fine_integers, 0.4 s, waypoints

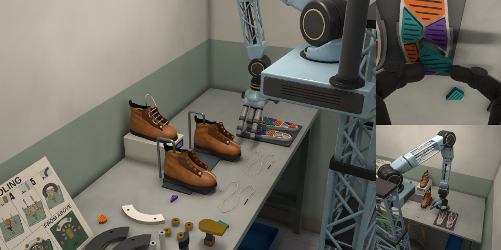R 420 -260 58, 5 2 -100, -15 99 1, 32, tips 0 -30 158, 30 112 167, 0 25 160, -30 112 166. Camera -323 1329 945, 51 -74 -45, -83 -55 -3
41995,-25958,5764,-2369,30760,290,3200,0,-2992,15779,3034,11217,16664,0,2537,16002,-3034,11212,16627

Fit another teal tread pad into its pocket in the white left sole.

42032,-26815,4509,308,30820,171,1719,0,-2797,15672,3034,11232,16655,0,2183,15878,-3034,11174,16674
